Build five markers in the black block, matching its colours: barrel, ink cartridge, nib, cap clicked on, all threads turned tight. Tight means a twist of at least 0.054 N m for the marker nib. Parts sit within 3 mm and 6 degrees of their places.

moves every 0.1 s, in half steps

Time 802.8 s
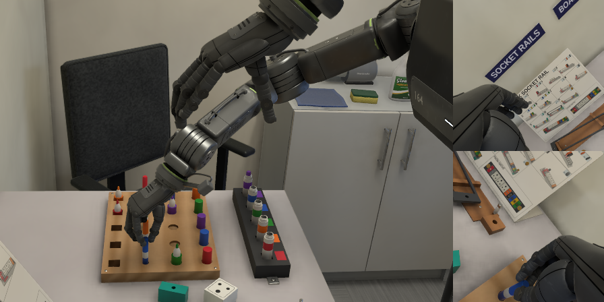C525 R469657478500600500410500455005t513530606i520547606m505549606r492534555l482533550e535593546 L501555395500600500599500513081t513510603i518411604m503410605r489410602l476412586e593506366

Rt500504498i500498499m500499499
Rr500500499l501500499
R500496502m500500499
R502482502
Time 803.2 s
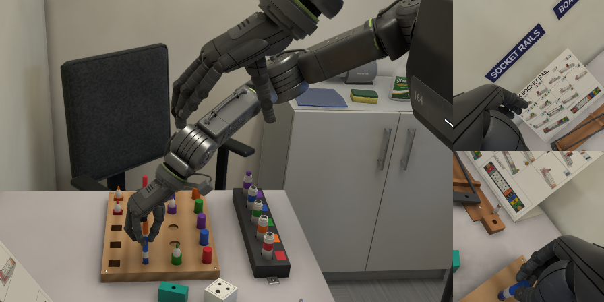C525 R469657479500600500410500455005t512531604i521547606m505549605r492534554l482533549e535593546 L501556395500600500599500513081t513510603i518411604m503410605r489410602l476412586e593506366

R503460504
R505428505
R510398508
R517380515500502500500e489450544
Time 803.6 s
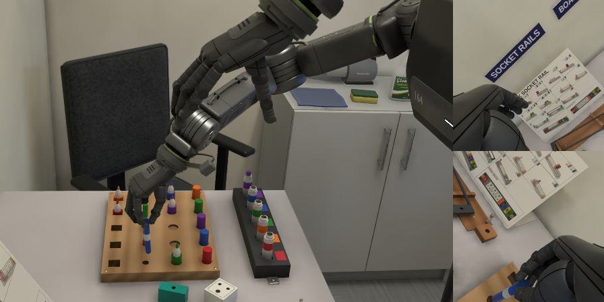C525 R470644479500600500410500456005t513531604i521547606m505550606r492534554l483533549e534589550 L501556395500600500599500513081t513510603i518411604m503410605r489410602l476412586e593506366

R531380529e496448558
R554412554
R578450576
R593482591
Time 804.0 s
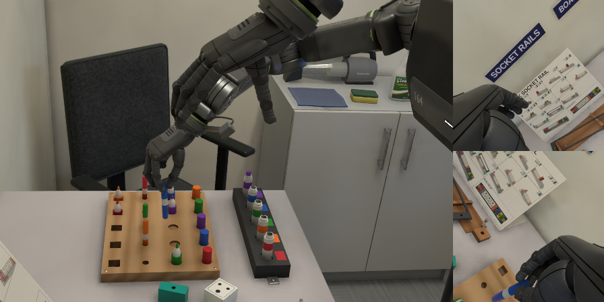C525 R479630488499600500410499456005t513531604i521547606m505550606r492534554l483533549e536582562 L501556395500600500599500513081t513510603i518411604m503410605r489410602l476412586e593506366

R600498598500502498500
R602502598
R602504598
R602506596
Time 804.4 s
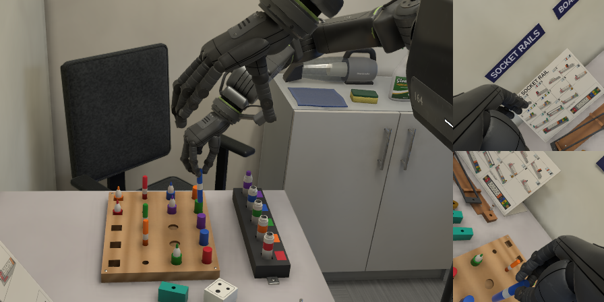C525 R493630503499600500410499457005t513531604i521547606m505550606r492534554l482533549e549580581 L501555395500600500599500513081t513510603i518411604m503410605r489410602l476412586e593506366

R602506598
R602506598
R602504598500502498500
R600506594
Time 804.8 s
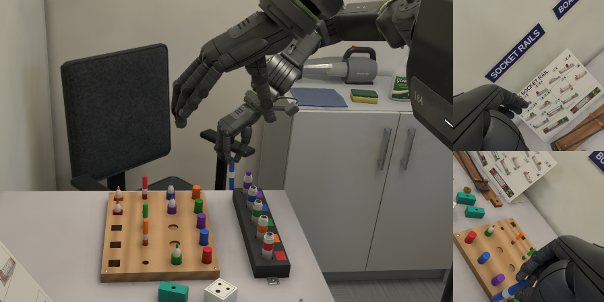C525 R510631520499600500409499458005t513531604i521547606m505550606r492534554l482533549e566572595 L501555395500600500599500513081t513510603i518411604m503410605r489410602l476412586e593506366

R594510587
R575518568
R550522544
R526518522
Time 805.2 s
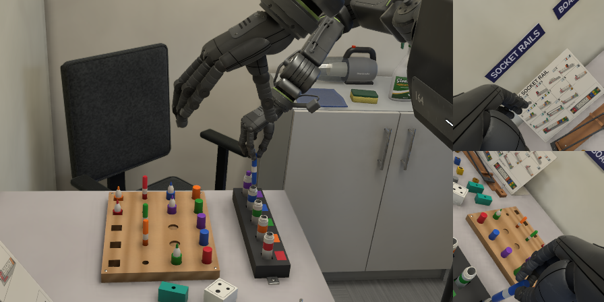C525 R523634533500600499409500458005t513531604i521547606m505550606r492534554l482533549e580561602 L501555395500600500599500513081t513510603i518411604m503410605r489410602l476412586e593506366

hold
R505502503502502500500
hold
R502498500
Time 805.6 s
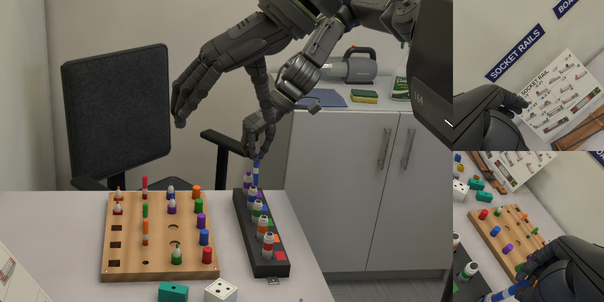C525 R524635533500600500409500459005t513531604i521547606m505550606r492534554l482533549e581560603 L501555395500600500599500513081t513510603i518411604m503410605r489410602l476412586e593506366

R502500500500500500500
R502500500500500502500
R504502499501500506500
R504504499502500512500
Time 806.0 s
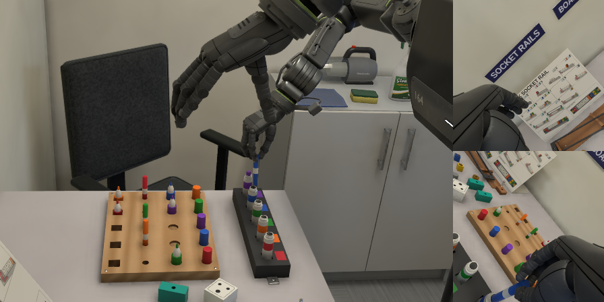C525 R524635533498600500409499459005t513531604i521547606m505550606r492534554l482533549e581561603 L501555395500600500599500513081t513510603i518411604m503410605r489410602l476412586e593506366

R506504499502500514500
R506504499502500512500
R504504499
R504508499
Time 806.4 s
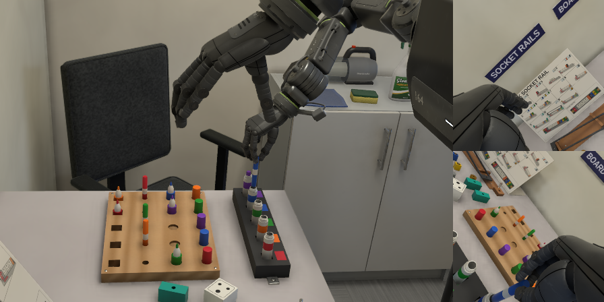C525 R524636533492600502409494459005t513531604i521547606m505550606r492534554l482533549e581561603 L501555395500600500599500513081t513510603i518411604m503410605r489410602l476412586e593506366

R502512500
R502512500
hold
hold
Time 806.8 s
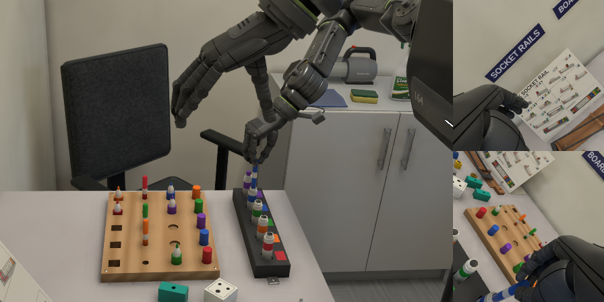C525 R524638533492600501409494459005t513531604i521547606m505550606r492534554l482533549e580562603 L501555395500600500599500513081t513510603i518411604m503410605r489410602l476412586e593506366

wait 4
R502500498
hold
hold
hold
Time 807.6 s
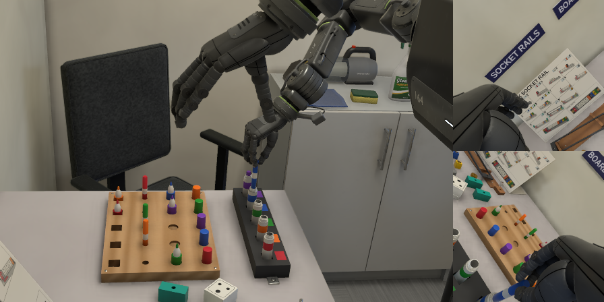C525 R524638533492600501409494459005t513531604i521547606m505550606r492534554l482533549e580562602 L501555395500600500599500513081t513510603i518411604m503410605r489410602l476412586e593506366

R504520499
R502544500
R502566500
R502572500
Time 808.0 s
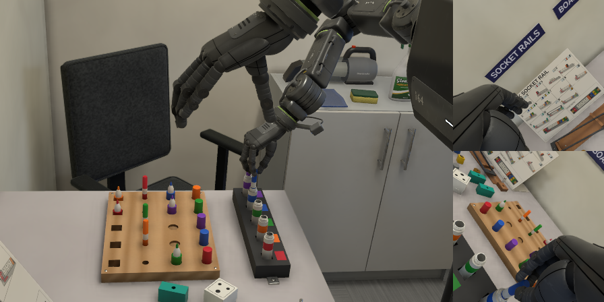C525 R524646533492600501409494459005t513531604i521547606m505550606r492534554l482533549e579566602 L501555395500600500599500513081t513510603i518411604m503410605r489410602l476412586e593506366

R502560500
R504540499t501502499r500500499l500500499e488522492
Rt500501500i500499500m500499500l500500499e491508495
Rt500499500i500501500m500501500r500500501l500500501
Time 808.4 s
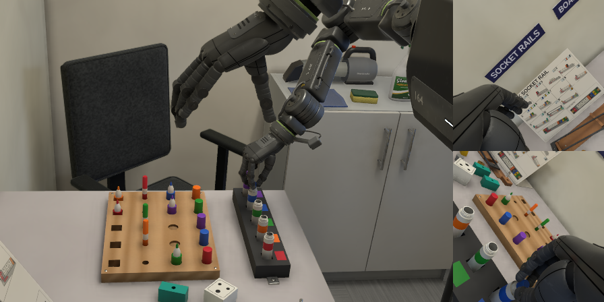C525 R524652533492600501409494459005t513531604i521547606m505550606r492534554l482533548e577570600 L501555395500600500599500513081t513510603i518411604m503410605r489410602l476412586e593506366

R502500500t500499500i500502500m500502500r500500501l500500501
Rt500498500i500503500m500503500
Rt500497500i500503500m500503500
Rt500495500i500507500m500505500
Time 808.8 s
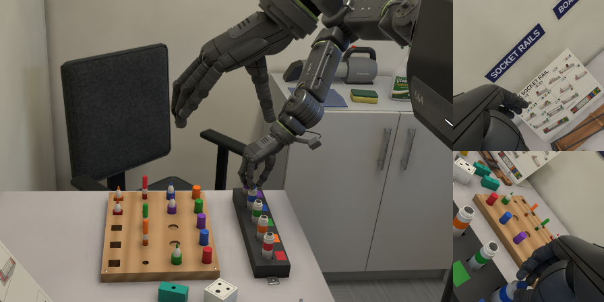C525 R524653533492600501409494459011t513528604i521550606m505553606r492534555l482533549e577570600 L501555395500600500599500513081t513510603i518411604m503410605r489410602l476412586e593506366

Ri500505500m500503500
Rt500497500i499504500r500500501l500500501
Ri499501500
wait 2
R496484499500502500500
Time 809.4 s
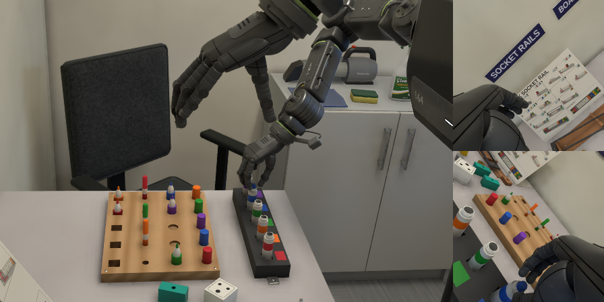C525 R524653533492600501409494459018t512524604i520555606m505555606r492534555l482533550e577570600 L501555395500600500599500513081t513510603i518411604m503410605r489410602l476412586e593506366

R487470494500504498500
R456456483500506498500
R428454470499508496500
R400460461499508496500
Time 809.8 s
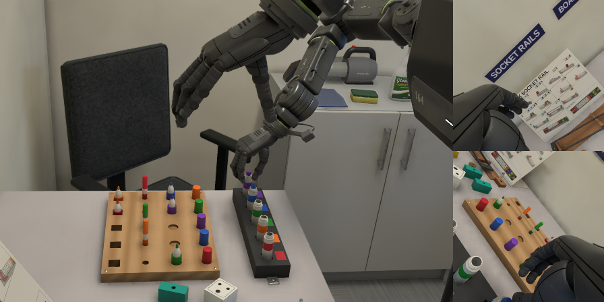C525 R518647531494600501408495462018t512524604i520555606m505555606r492534555l482533550e574570599 L501555395500600500599500513081t513510603i518411604m503410605r489410602l476412586e593506366

R387470455499508496500
R380480452498508498500e416536448
R378488450498508498500
R376492450498508498500
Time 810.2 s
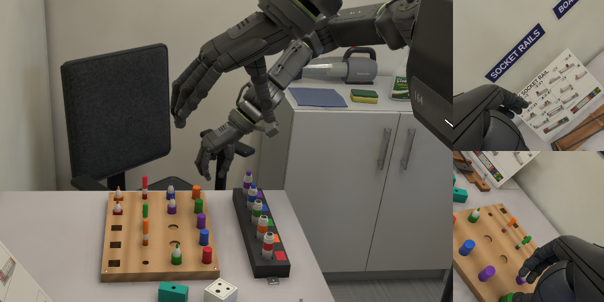C525 R498643523496600501406497466018t512524604i520555606m505555606r492534555l482533550e561577591 L500556395500600500599500513081t513510603i518411604m503410605r489410602l476412586e593506366

R378498450500508498500
R378508452500508498500
R382522453500508500500
R396544459500508500500
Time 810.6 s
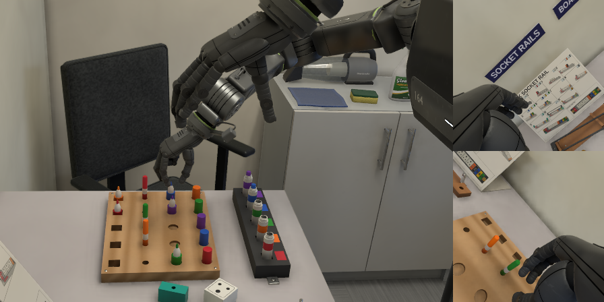C525 R480644515499600500405499470018t512524604i520555606m505555606r492534555l482533550e547582577 L501555395500600500599500513081t513510603i518411604m503410605r489410602l476412586e593506366

R413562466500508500500e446534410
R444566479500508500500e465530429
R472556491500508500500e481524450
R492536499500506500500
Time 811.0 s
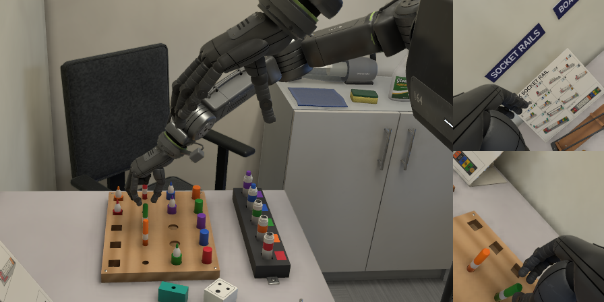C525 R465654509500600500403500475018t512524604i520555606m505555606r492534555l482533550e540587565 L500556395500600500599500513081t513510603i518411604m503410605r489410602l476412586e593506366

hold
hold
hold
hold
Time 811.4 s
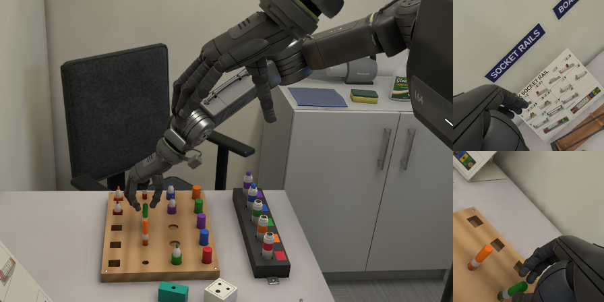C525 R465657509500600500403500476018t512524604i520555606m505555606r492534555l482533550e540588564 L501555395500600500599500513081t513510603i518411604m503410605r489410602l476412586e593506366

Rt500503500i500496500m500496500
Rt500505500i500494500m500494500
Ri500494500
Rt500504500i500493499m500494499
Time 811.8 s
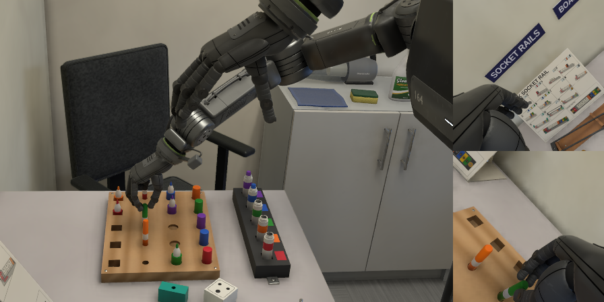C525 R465657509500600500403500476009t513528604i520550606m505550606r492534555l482533550e540588564 L501556395500600500599500513081t513510603i518411604m503410605r489410602l476412586e593506366

Rt500504500i500494499m500494499
Rt500501500i500494500m500494500
Rt500503499i500499500m500499500
Rr500500499l500500499
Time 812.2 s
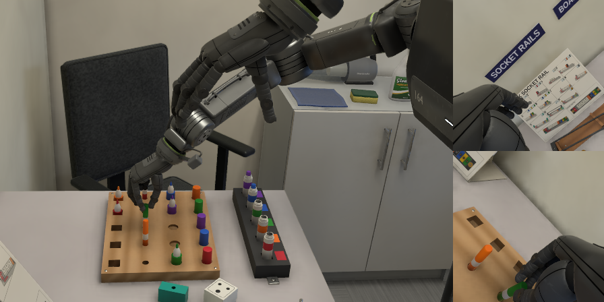C525 R465657509500600500403500476006t512528605i520546606m506547606r492534555l482533550e540588564 L501555395500600500599500513081t513510603i518411604m503410605r489410602l476412586e593506366

R502498500r500500498
R502484500500496500500l500500498
R504466499500490500500
R506434501500486500500
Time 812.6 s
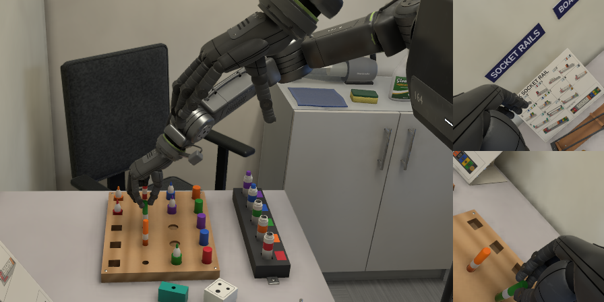C525 R465653509500600500404500473006t512529604i520547606m506548606r492534554l482533548e540587564 L501556395500600500599500513081t513510603i518411604m503410605r489410602l476412586e593506366

R513408502500486500500
R525390504500486500500
R544392507500486500500
R573420512500484500500e529456562
